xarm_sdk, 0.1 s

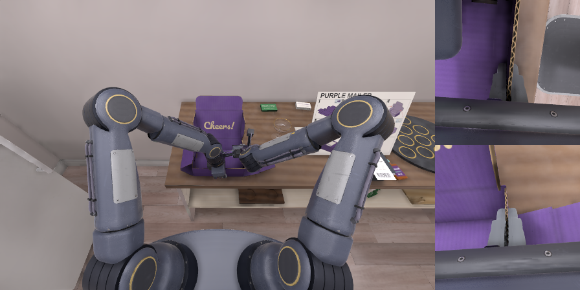R 542 -119 862, 76 0 -66, 0 -100 0, 2. L 418 -30 817, 1 -26 -97, -100 1 -1, 3. Base. Head 0 52. Camera 47 0 1511, 61 0 -79, 0 -100 0
right.set_servo_cartesian([542.3, -118.9, 861.8, 179.9, -49.1, -0.1])
right.set_gripper_position(17)
left.set_servo_cartesian([418.4, -30.0, 817.1, -179.3, -14.9, -90.6])
left.set_gripper_position(21)
base.move(0.0, 0.0, 0.0)
head.move(0.0, 52.0)

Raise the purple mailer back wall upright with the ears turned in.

right.set_servo_cartesian([533.2, -118.2, 853.8, 179.9, -56.5, 0.4])
right.set_gripper_position(3)
left.set_servo_cartesian([419.2, -30.2, 812.5, -179.5, -14.7, -90.2])
left.set_gripper_position(0)
base.move(-0.1, 0.0, 0.0)
head.move(-0.1, 52.0)
